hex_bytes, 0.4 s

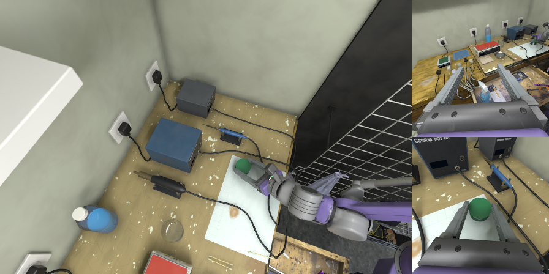R 128 717 263, -53 58 63, 77 1 64, 53. L 226 512 -479, -75 28 59, 63 4 78, 80. Camera 1564, 0 89 47, 100 1 0

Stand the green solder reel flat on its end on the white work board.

7F97FF7FB80A7FF7FA30E800800800800800800000
